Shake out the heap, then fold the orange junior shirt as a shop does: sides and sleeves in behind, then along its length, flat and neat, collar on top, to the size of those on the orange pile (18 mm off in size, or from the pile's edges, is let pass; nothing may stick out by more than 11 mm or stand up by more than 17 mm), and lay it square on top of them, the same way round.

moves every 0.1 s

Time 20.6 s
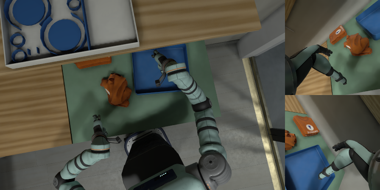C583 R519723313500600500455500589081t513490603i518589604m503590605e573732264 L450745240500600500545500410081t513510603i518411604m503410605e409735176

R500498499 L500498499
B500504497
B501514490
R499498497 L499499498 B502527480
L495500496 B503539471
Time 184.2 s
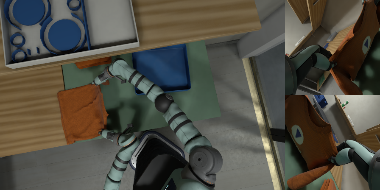C583 R437768299460592501421467449000t510538603i518541604m505546606e527725266 L450768231466594507592534482000t512461602i519454605m504454604e461744153

hold
hold
hold
hold
hold
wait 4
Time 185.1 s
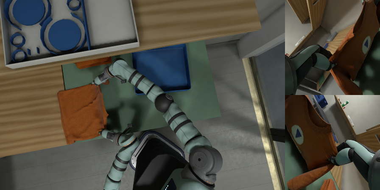C583 R437768299460592501421467449000t510538603i518541604m505546606e527725266 L450768231466594507592534482000t512461602i519454605m504454604e461744153

hold
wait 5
Le492493503
Le482483506
Le477476508
Le477471510
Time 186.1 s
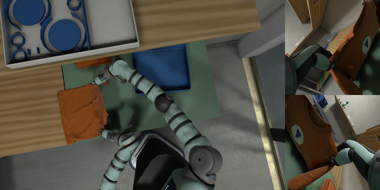C583 R437768299460592501421467449000t510538603i518541604m505546606e527725266 L450768231466594507592535482000t512461602i519454605m504454604e455737156

Le480469511
R503500499501500501500 L502500499e489479509
R506503500502500501500 L504503500e499493506
R508506501504499502500 L508506501e504500505
R511509501505498503500 L510509501
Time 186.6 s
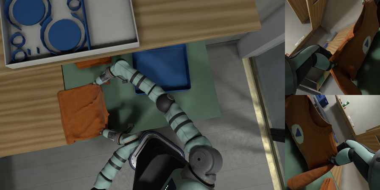C583 R439769300459591503421467448000t510538603i518541604m505546606e529727266 L451769232466594507592535482000t512461602i519454605m504454604e451729160

R512512501506498503500 L511512501
R513514502506499503500 L513514502500501499500
R514515501506500503500 L514516501
R514514499506500502500 L514515500499500499500e511500508
R515514498505501501500 L514514498498499498500e511499508
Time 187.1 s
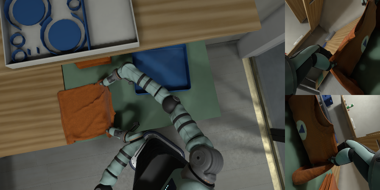C583 R446778301454588513424469443000t510538603i518542604m505546606e537735265 L458779233467594506592534481000t512461602i519454605m504454604e456731163

R515515496504502500500 L514514497498499498500e513503506
R514515495504502500500 L515515496498499498500e514506504
R514515494505502500500 L515515495498498498500e514507503
R514515495504503500500 L514515495498498498500e514507503
R514515496502504499500 L514515495498499498500e513506503
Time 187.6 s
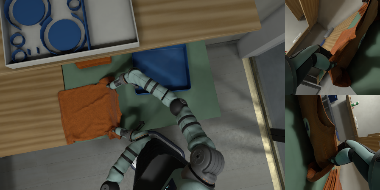C583 R454788300455586522421473444000t510538602i518542604m505546606e547742262 L466788232470595501594530483000t512461602i519454605m504454604e464734165

R514515495499505497500 L514516495499499497500
R513515495497507496500 L514516496500498497500
R512515497497508496500 L514515496500498497500
R513514497496508496500 L514515496500498497500
R513514498494508495500 L513514497500498497500e511499505
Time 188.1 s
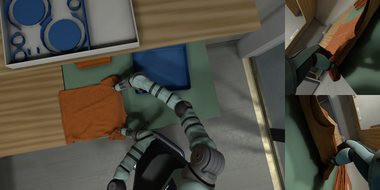C583 R461797298464590523413476457000t510538602i518542604m505546606e554746259 L473797230474597499596525486000t512461602i519454605m504454604e471738166

R512512500493508494500 L509508498501499497500e505496505
R508507500496505495500
hold
R500498498500500500500
R500498499
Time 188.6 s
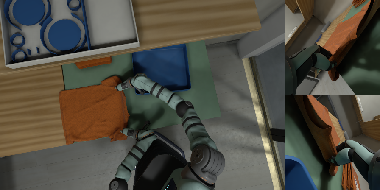C583 R465801298471594519409479465000t510538602i518542604m505546606e555746259 L476800230477597499596523487000t512461602i519454605m504454604e473737167

hold
hold
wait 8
Rt506524487i498484491m499489494 Lt504478487i497519490m500508495
Rt504508496i499496497m499497497 Lt502493497i498507496m500502498
Rt503493501i499507500m499504499 Lt501508502i499497500m500497501
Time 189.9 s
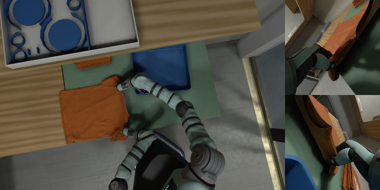C583 R465801298471594519409479465000t510538602i518543604m503546606e555746259 L476800230477597499596523487000t512461602i519454605m504453604e473737167

Rt503489502i500508501m501505500 Lt501511503i499495500m500496501
Rt504488503i500508501m501504500 Lt501513503i499496500m500496501
Rt502491502i500505501
Rt500497500i500502500m500501500 Lt500503500i500499500m500499500
Ri500501500m500501500 Li500499500m500499500
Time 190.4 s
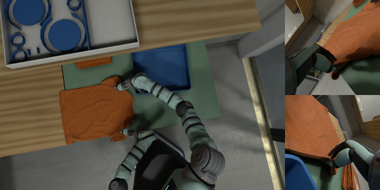C583 R465801298471594519409479465013t513526605i518552605m504551605e555746259 L476800230477597499596523487012t513474605i517449605m504449605e473737167

Rt499497500i500504500m500505500 Lt499503500i500496500m500495500
hold
Ri500503500
Lt500502500m500499500
hold
Rt500499500i500501500
Rt500495500i500505500m500505500 Lt500505500i500495500m500495500
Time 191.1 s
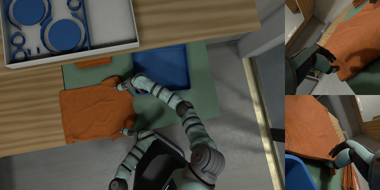C583 R465801298471594519409479465020t512523605i518556605m504556605e555746259 L476800230477597499596523487020t512477605i517445605m504444605e473737167

Lt500505500
hold
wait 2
Rt500499500
Rt500494500i500505500m500505500 Lt500506500i500494500m500495500
hold
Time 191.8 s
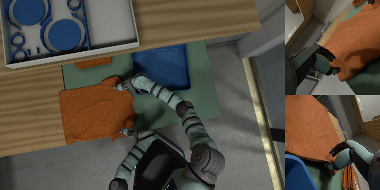C583 R465801298471594519409479465032t512518605i518561605m504562605e555746259 L476800230477597499596523487031t512482605i517439605m504438605e473737167

hold
hold
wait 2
Rt501495500i500505500m500505500 Lt501505500i500495500m500495500
hold
hold
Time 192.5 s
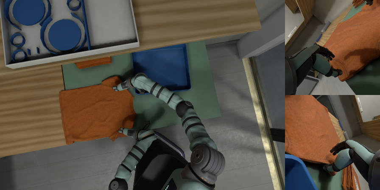C583 R465801298471594519409479465047t513510605i518569605m504569605e555746259 L476800230477597499596523487047t513490605i517431605m504431606e473737167

Lt500502500
hold
Rt500499500i500501500m500501500 Lt500502500i500499500m500498500
Rt500495500i500505500m500505500 Lt500505500i500495500m500495500
hold
Ri500504500
hold
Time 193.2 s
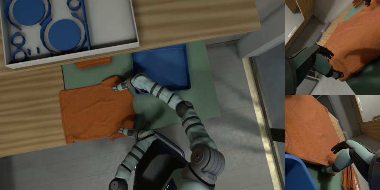C583 R465801298471594519409479465059t513504605i518575605m504575605e555746259 L476800230477597499596523487059t513497605i518425605m503425605e473737167

hold
hold
R501493498499501499500 L500494499500501500500
R501488498498501498500 L500489499501502500500e495503496
R501482498498502498500 L499484499501503499500
R501477497498504497500 L498481499501503499500
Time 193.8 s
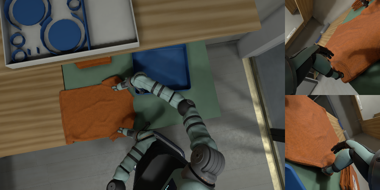C583 R465797298474595518408480467059t513504605i518575605m504575605e557745261 L476796230478598501596522484060t513497605i518424605m503425605e470737165

R502473497497505496500 L498477501502504499500
R504471497496506497500 L497475502502506499500
R505472496495508498500 L495476501501508499500
R505472495494511499500 L493476501500509499500e479487499
R505473494493512500500 L490476502500509499500
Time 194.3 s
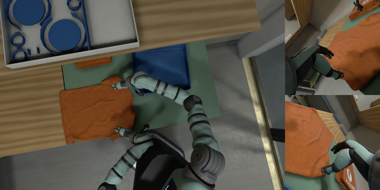C583 R468781296481597512403483485059t513504605i518575605m504575605e564740266 L473782232481598506593520470060t513497605i518424605m503425605e460734163

R505474493493513500500 L487477503500509499500e480488496
R507475493494513500500 L484478503499509499500
R508475492494512500500 L483479503499509499500
R507478492494511500500 L483481503500508499500
R507483493495509500500 L484484502500507499500
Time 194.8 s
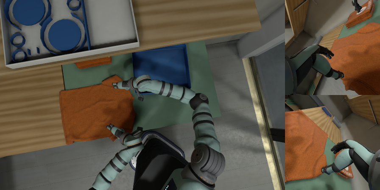C583 R472769293483598505402483510059t513504605i518575605m504575605e571737268 L464771235484598508588518455060t513497605i518424605m503425605e448726160

R505487494496507500500 L487488501500505500500
R503490495497505500500 L491491501500504500500
L495495500
R501497498
hold
hold
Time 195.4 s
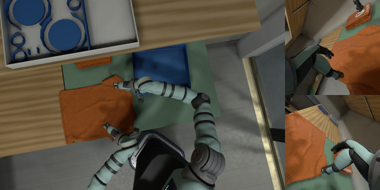C583 R473766291483599503403483516059t513504605i518575605m504575605e573736269 L460769235484598508585518451060t513497605i518424605m503425605e444722159

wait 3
R500498498
hold
hold
B500500499
B500505494
B502514484
B504524472
L497498495 B505533462
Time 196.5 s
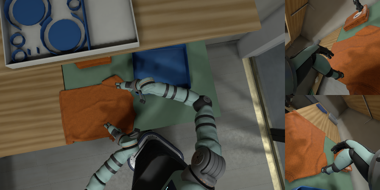C583 R476766290483598503404483521059t513504605i518575605m504575605e574736262 L461769236485598509583518447060t513497605i518424605m503425605e440722159

B506542452
B508549443
B510555436
B511559430
B511562427
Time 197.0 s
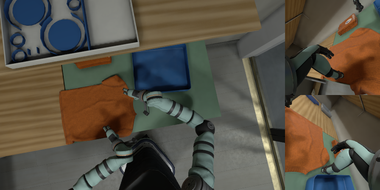C583 R486766280484599507411483542059t513504605i518575605m504575605e576736232 L459769230487598512569518430060t513497605i518424605m503425605e422722161

B512564425
R499499499 B512565425
B512563426
B511560430
R501499500 B510556435
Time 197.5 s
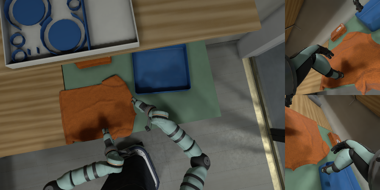C583 R496766266487599511427483566059t513504605i518575605m504575605e568736194 L456769226491598515546518413060t513497605i518424605m503425605e401722170

B509550441
B507543449
B505535459
B504526470
B503517481
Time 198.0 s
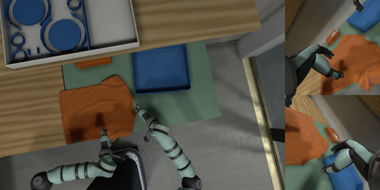C583 R499766256490599513440483578059t513504605i518575605m504575605e559736171 L453769223495598517529518406060t513497605i518424605m503425605e390722178

B501507491
hold
hold
hold
hold
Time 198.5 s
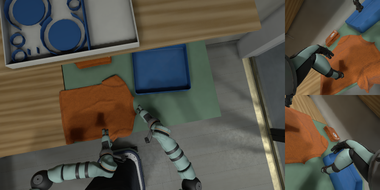C583 R502766255489599513441483579059t513504605i518575605m504575605e558736169 L454769223494598517528518406060t513497605i518424605m503425605e389722179

hold
hold
hold
hold
hold
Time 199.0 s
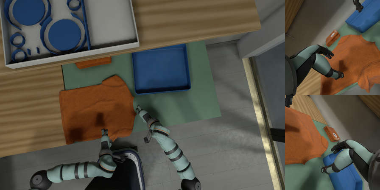C583 R501766255490599513441483579059t513504605i518575605m504575605e558736169 L453769223494598517528517406060t513497605i518424605m503425605e389722179

hold
R498497499e500502502 Le499502501
Re502504503 L498498499e499505502
Re503506503 L498497499e499508503
R500497499e503506504 Le500509504
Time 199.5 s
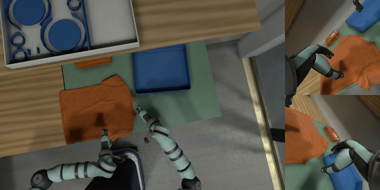C583 R501766255490599514441483579059t513504605i518575605m504575605e558737170 L453769223495598517528517406060t513497605i518424605m503425605e388724180

Re504507505 Le500511504
Re505508506 Le500513505
Re505509506 Le500514506
Re505510507 Le501516506
Re505510507 L500497499e501517507
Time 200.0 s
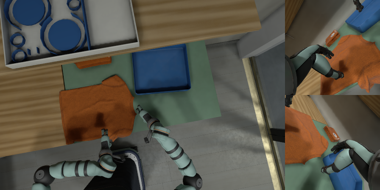C583 R501766255490599514441483579059t513504605i518575605m504575605e561742173 L453769223495598516528517406060t513497605i518424605m503425605e388732183

Re506509508 Le502517507
Re505509508 Le502517507
Re505509508 Le502516508
Re505508508 Le503516508
Re505508508 Le503515508
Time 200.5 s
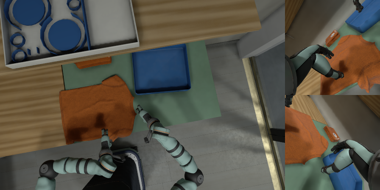C583 R501766255490599514441483579059t513504605i518575605m504575605e564747177 L454768223495598517528517406060t513497605i518424605m503425605e389742187

Re504508508 L499498498e503512510
Re504509508 Le502509512
Re504508508 Le501503514
Re503506507 Le500497513
Re502505505 L499498499e500495511
